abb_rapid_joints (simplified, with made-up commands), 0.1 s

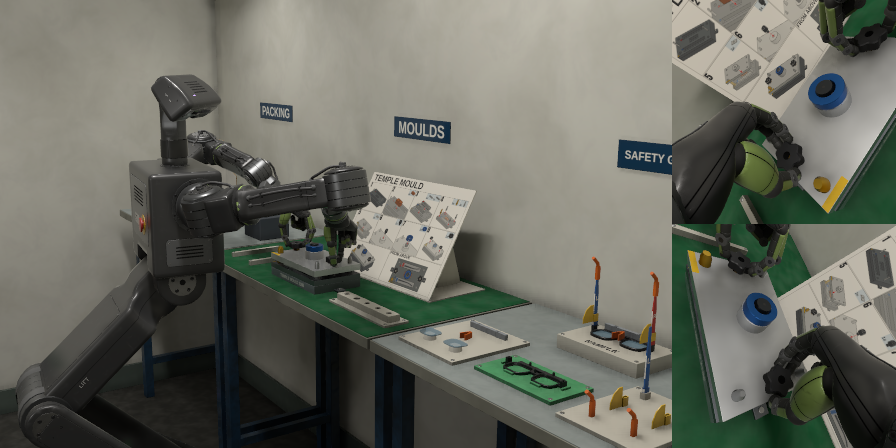R joints 105 41 -106 120 77 -45 33, 419 -39 81, 0 1 -100, 59 81 1, 31, tips 12 20 124, 24 67 125, 6 66 124, -10 40 63, -21 39 57. L joints 112 60 -111 139 62 -64 69, 386 158 88, -1 -1 -100, -95 31 1, 32, tips 15 -23 124, 23 -70 125, 6 -70 125, -10 -40 60, -21 -39 55. Torso joints 310. Base. Camera -385 -1927 600, 38 90 -20, 92 -39 -1
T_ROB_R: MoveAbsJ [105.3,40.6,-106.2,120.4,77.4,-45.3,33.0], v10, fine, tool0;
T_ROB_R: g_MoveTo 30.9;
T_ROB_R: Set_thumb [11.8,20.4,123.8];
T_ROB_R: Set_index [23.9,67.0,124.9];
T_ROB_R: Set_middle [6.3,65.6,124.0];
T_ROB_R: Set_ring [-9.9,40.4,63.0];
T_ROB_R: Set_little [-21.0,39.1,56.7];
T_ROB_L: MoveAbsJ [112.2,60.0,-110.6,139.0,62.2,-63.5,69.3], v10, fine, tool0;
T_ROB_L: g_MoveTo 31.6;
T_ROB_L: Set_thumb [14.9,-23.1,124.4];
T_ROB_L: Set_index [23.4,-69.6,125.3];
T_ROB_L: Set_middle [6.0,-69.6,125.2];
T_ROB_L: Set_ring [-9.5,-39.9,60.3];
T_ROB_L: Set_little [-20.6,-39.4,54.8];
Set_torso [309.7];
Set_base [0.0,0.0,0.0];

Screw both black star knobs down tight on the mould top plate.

T_ROB_R: MoveAbsJ [104.8,37.5,-104.7,124.9,62.5,-56.9,63.6], v200, fine, tool0;
T_ROB_R: g_MoveTo 15.8;
T_ROB_R: Set_thumb [16.0,37.8,120.3];
T_ROB_R: Set_index [22.7,59.2,122.8];
T_ROB_R: Set_middle [6.2,61.2,122.4];
T_ROB_R: Set_ring [-10.0,40.5,60.6];
T_ROB_R: Set_little [-20.0,40.1,54.7];
T_ROB_L: MoveAbsJ [111.8,64.5,-111.3,134.9,72.9,-51.5,40.8], v200, fine, tool0;
T_ROB_L: g_MoveTo 16.7;
T_ROB_L: Set_thumb [15.9,-37.2,121.5];
T_ROB_L: Set_index [22.6,-63.2,124.0];
T_ROB_L: Set_middle [6.0,-60.9,122.3];
T_ROB_L: Set_ring [-9.6,-40.1,58.7];
T_ROB_L: Set_little [-20.8,-39.3,54.2];
